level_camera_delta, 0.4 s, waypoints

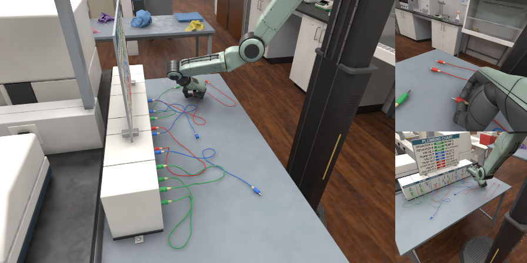R -19 679 1259, -13 93 35, 94 0 34, 0, tips 23 42 127, 25 67 129, 8 53 84, -13 49 74. Base. Camera 680, 0 58 81, 100 0 0

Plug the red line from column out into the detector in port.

R484456498498487507500t500503500i501496499m500500495r500501495 B500500500
